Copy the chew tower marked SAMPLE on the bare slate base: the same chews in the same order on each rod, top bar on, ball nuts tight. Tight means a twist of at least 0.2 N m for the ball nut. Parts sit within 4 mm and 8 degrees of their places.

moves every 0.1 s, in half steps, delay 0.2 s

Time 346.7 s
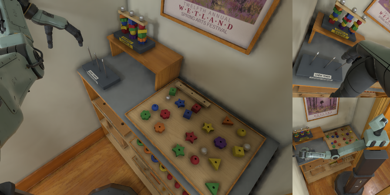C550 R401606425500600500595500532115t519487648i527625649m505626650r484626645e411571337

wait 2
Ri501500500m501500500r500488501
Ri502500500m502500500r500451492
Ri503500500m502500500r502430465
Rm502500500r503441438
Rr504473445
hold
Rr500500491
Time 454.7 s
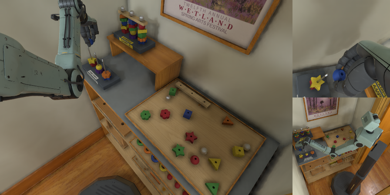C550 R421620452500600500506500600028t519532649i531579650m508578650r487550574e431596343

R469508504r500499502
R477514503t500502499r500500502
R490516501r500500502
R498516500
R500516500i500499500m500499500r500500501
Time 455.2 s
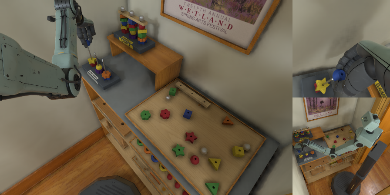C550 R415623453500600500506500600028t519532649i530580650m509578650r487549576e429596343

R500516500r500500501
R500510500
R500504500t500502500r500500501
hold
hold
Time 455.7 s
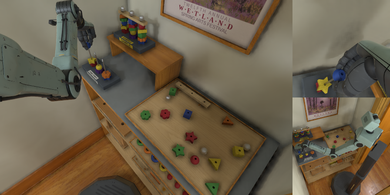C550 R415626453500600500506500600029t519531649i530580650m509578650r487549578e429596342

hold
R500524498
R500550498
R500568500
R500572502
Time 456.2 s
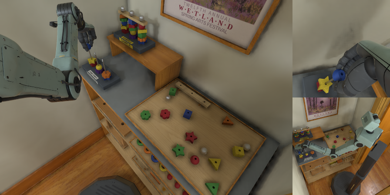C550 R416632453500600500506500600029t519531649i530580650m509578650r487549578e429597341

R500566500
R500550498
R500526498
hold
R500500500
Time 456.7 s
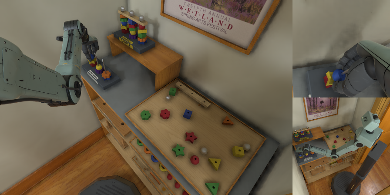C550 R416647453500600499506501600028t519531649i530580650m509578650r487549578e429599338

hold
Rt500501500
Ri500500499
Rt500499500i500501500m500501500
hold
Rt500499500i500501501m500502500
Rt500499500i500501500m500502500
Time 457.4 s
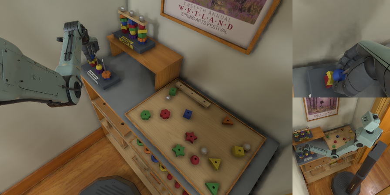C550 R416647453500600500506500600030t519530649i531581650m509578650r487549578e429599338

Rt500497500i500504500m500504500
Rt500494500i500507500m500507500
Rt500492500i500508500m500509500r500500501
Rt500495500
Ri500502499r500500501
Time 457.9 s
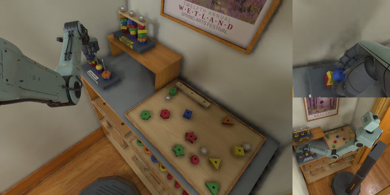C550 R415647453500600500506500600040t519526649i531586651m509585650r487549578e429599338

hold
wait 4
R500496500
R500476500
R500452500
R500428500
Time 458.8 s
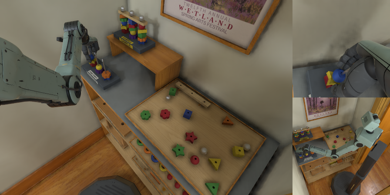C550 R416646453500600500506500600048t519523649i531589650m509590650r487549579e429599338

R504414496500502500500
R520414482498508500500
R538428464496518500500
R559456446496526500500
R574486434496532502500
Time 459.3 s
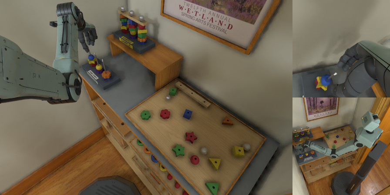C550 R420623449500600500513500599048t519522649i531590650m509590650r487549579e430598339

R579500429496536502500
R579504429496536500500
R581508429496536500500
R581512429496536500500
R579514429496536500500
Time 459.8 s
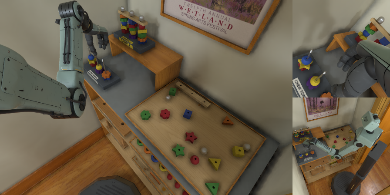C550 R440622431498600499544502590048t519522649i531590650m509590650r487549579e435606327

R579518429496536502500
R579522429496536502500
R579524429496536502500
R579524429496536502500
R579524429496536500500
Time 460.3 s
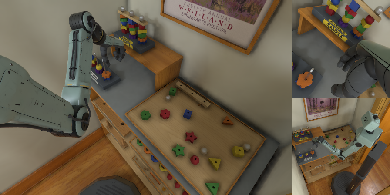C550 R462626411495600498571505570048t519522649i531590650m509590650r487549579e439611314

R579524429496534500500
R579524429498534502500
R579526429498536502500
R579526431496536500500
R580524439496536500500
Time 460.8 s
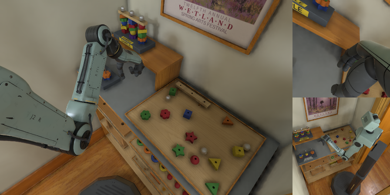C550 R483633392492600499590508543048t519522649i531590650m509590650r487549579e442614302

R582524451498536502500
R584526470498538502500
R586526488498538500500
R588526508498536500500
R590524525498536500500
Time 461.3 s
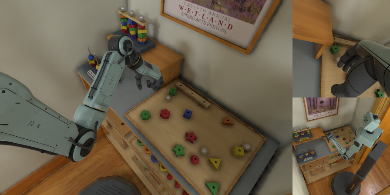C550 R505639381490599500599510510048t519523649i531590650m509590650r487549579e446613303

R590524541498536500500
R587522550500536500500
R583520552500534500500
R573520547500528500500
R551526532500520498500
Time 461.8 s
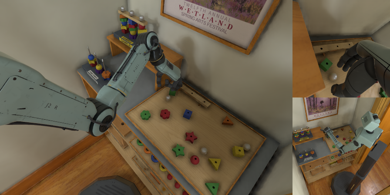C550 R527645391488599502597512480048t519523649i531590650m509590650r487549579e458607318

R526530517502512498500
R509520507
hold
hold
hold
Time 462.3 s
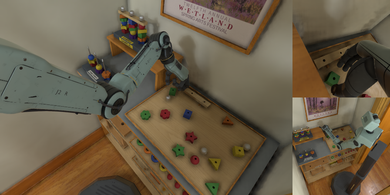C550 R536651397488599504594513467048t519522649i531590650m509590650r487549579e466600329

R500514500
R500530500500498500500
R498538498
R498538498
R500534500
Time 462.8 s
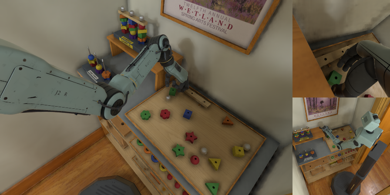C550 R536656397488599504594512468048t519522649i531590650m509590650r487549579e466600328

R500526500
R500514500
hold
hold
hold
